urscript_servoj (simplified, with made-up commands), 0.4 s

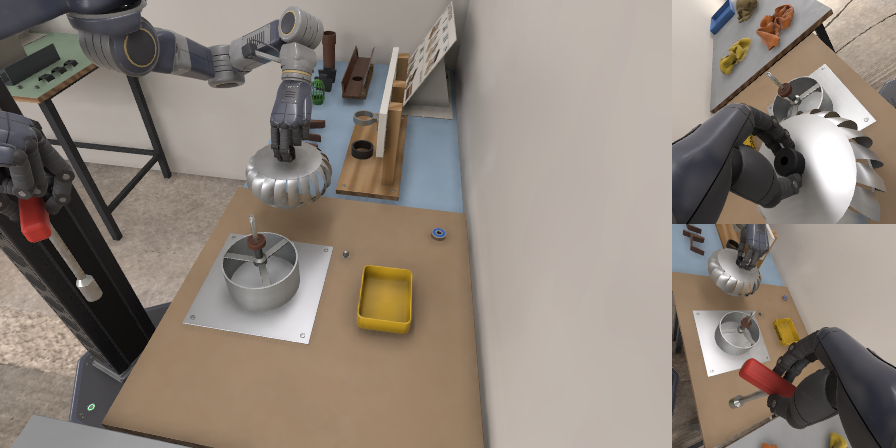R joints 58 92 -41 118 113 -94 9, 328 -135 386, 0 0 -100, 49 87 0, 16, tips 15 29 124, 24 60 125, 6 60 126, -10 43 56, -22 41 51. L joints 88 63 -68 106 102 -98 -55, 353 310 200, -1 -1 -100, -30 95 -1, 27, tips 15 -25 124, 24 -66 125, 6 -66 125, -10 -42 56, -22 -42 51. Torso joints 551. Base. Camera 768 -279 665, -33 65 -69, 89 45 0
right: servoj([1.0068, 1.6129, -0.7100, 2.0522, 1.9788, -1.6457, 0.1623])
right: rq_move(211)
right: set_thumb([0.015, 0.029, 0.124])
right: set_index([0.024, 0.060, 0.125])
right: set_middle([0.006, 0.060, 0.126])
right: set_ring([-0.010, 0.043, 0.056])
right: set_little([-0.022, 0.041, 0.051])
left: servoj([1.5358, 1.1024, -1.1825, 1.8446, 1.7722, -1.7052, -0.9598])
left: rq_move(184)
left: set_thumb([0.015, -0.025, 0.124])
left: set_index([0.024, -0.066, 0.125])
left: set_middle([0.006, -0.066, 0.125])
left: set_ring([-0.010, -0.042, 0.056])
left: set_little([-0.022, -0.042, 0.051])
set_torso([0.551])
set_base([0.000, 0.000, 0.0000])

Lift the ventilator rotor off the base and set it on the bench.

right: servoj([1.0072, 1.6141, -0.7085, 2.0517, 1.9803, -1.6465, 0.1625])
right: rq_move(251)
right: set_thumb([0.018, 0.053, 0.116])
right: set_index([0.022, 0.048, 0.120])
right: set_middle([0.005, 0.048, 0.120])
right: set_little([-0.021, 0.041, 0.050])
left: servoj([1.5913, 0.9566, -1.3570, 1.7392, 1.6163, -1.6800, -1.2601])
left: rq_move(222)
left: set_thumb([0.015, -0.044, 0.119])
left: set_index([0.023, -0.057, 0.123])
left: set_middle([0.005, -0.057, 0.122])
left: set_ring([-0.010, -0.043, 0.056])
